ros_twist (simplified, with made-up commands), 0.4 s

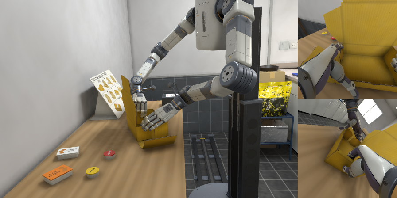R 447 -112 849, 11 24 -96, -7 97 24, 6, tips 15 31 123, 23 51 124, 6 52 123, -10 43 57, -21 40 53. L 417 74 862, 33 -49 -81, -87 -49 -6, 96, tips 15 37 106, 21 -130 107, 4 -130 108, -13 -131 105, -31 -125 83. Base. Camera 633 1199 1275, -17 -96 -24, -98 19 -7

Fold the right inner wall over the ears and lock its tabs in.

right_twist: {linear: {x: 0.000, y: -0.005, z: -0.008}, angular: {x: -0.27, y: 0.09, z: 0.02}}
right_gripper: {position: 0.000}
right_thumb: {thumb_x: -0.001, thumb_y: -0.015, thumb_z: 0.007}
right_index: {index_x: 0.002, index_y: 0.006, index_z: 0.002}
right_middle: {middle_x: 0.001, middle_y: 0.009, middle_z: 0.002}
right_ring: {ring_x: 0.000, ring_y: 0.000, ring_z: 0.000}
right_little: {little_x: -0.001, little_y: 0.003, little_z: -0.003}
left_twist: {linear: {x: 0.000, y: 0.000, z: 0.000}, angular: {x: 0.00, y: 0.00, z: 0.00}}
left_gripper: {position: 0.096}
left_thumb: {thumb_x: 0.000, thumb_y: 0.000, thumb_z: 0.000}
left_index: {index_x: 0.000, index_y: 0.000, index_z: 0.000}
left_middle: {middle_x: 0.000, middle_y: 0.000, middle_z: 0.000}
left_ring: {ring_x: 0.000, ring_y: 0.000, ring_z: 0.000}
left_little: {little_x: 0.000, little_y: 0.000, little_z: 0.000}
cmd_vel: {linear: {x: 0.000, y: 0.000}, angular: {z: 0.000}}
